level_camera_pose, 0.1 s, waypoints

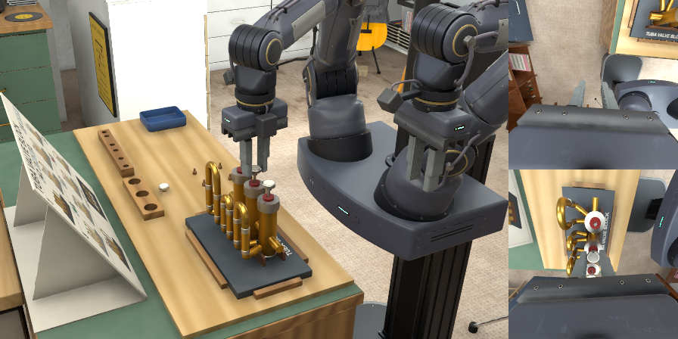R 4 534 981, 0 100 0, 82 0 57, 23. L 259 459 814, 0 100 0, -44 0 90, 29. Base. Camera 1583, 0 48 88, 100 -1 0
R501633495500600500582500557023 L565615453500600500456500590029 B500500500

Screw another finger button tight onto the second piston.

R501633495500600500582500557033
